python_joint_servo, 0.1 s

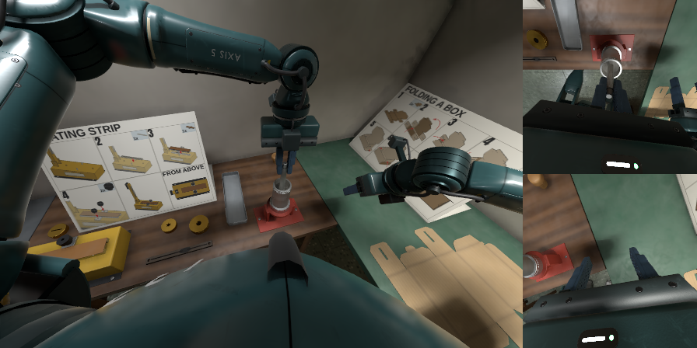R joints 78 70 -89 131 -122 67 54, 427 -237 134, 46 11 -88, 23 -97 0, 68. L joints 113 11 -108 92 -60 78 82, 403 -16 224, -13 -2 -99, 15 -99 0, 13. Torso joints 428. Base. Head 6 48. Camera 108 8 525, 67 7 -74, 10 -99 0
right.servo_j([1.357, 1.220, -1.549, 2.287, -2.134, 1.168, 0.938])
right.gripper.move(0.068)
left.servo_j([1.974, 0.186, -1.877, 1.605, -1.042, 1.364, 1.432])
left.gripper.move(0.013)
torso.move(0.428)
base.move(0.000, 0.000, 0.000)
head.move(0.104, 0.837)

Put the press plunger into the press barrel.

left.gripper.move(0.053)
